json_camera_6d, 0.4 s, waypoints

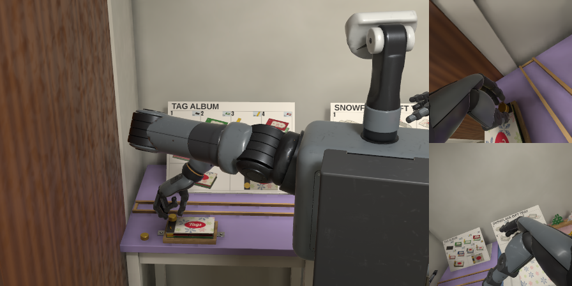R 503 -82 1534, -79 33 51, 39 -38 84, 96, tips 17 -13 122, 29 106 123, 6 107 125, -18 107 121. L -122 202 1784, 1 91 42, 99 -6 9, 25, tips 17 -27 123, 25 -69 124, 6 -69 125, -14 -43 57. Base. Camera 1787, -1 -91 -42
{"right": {"position": [0.503, -0.082, 1.534], "rotation": [-0.472, -0.863, -0.178, 0.386, -0.384, 0.839], "gripper": 0.096, "thumb": [0.017, -0.013, 0.122], "index": [0.029, 0.106, 0.123], "middle": [0.006, 0.107, 0.125], "ring": [-0.018, 0.107, 0.121]}, "left": {"position": [-0.122, 0.202, 1.784], "rotation": [-0.106, -0.413, 0.904, 0.994, -0.056, 0.091], "gripper": 0.025, "thumb": [0.017, -0.027, 0.123], "index": [0.025, -0.069, 0.124], "middle": [0.006, -0.069, 0.125], "ring": [-0.014, -0.043, 0.057]}, "base": [0.000, 0.000, 0.000]}

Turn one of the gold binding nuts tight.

{"right": {"position": [0.503, -0.082, 1.534], "rotation": [-0.471, -0.864, -0.179, 0.385, -0.384, 0.839], "gripper": 0.096, "thumb": [0.017, -0.013, 0.122], "index": [0.029, 0.106, 0.124], "middle": [0.006, 0.107, 0.125], "ring": [-0.018, 0.107, 0.121]}, "left": {"position": [-0.123, 0.202, 1.784], "rotation": [-0.850, -0.218, 0.479, 0.526, -0.363, 0.769], "gripper": 0.029, "thumb": [0.017, -0.024, 0.123], "index": [0.025, -0.069, 0.124], "middle": [0.006, -0.070, 0.125], "ring": [-0.013, -0.041, 0.065]}, "base": [0.000, 0.000, 0.000]}
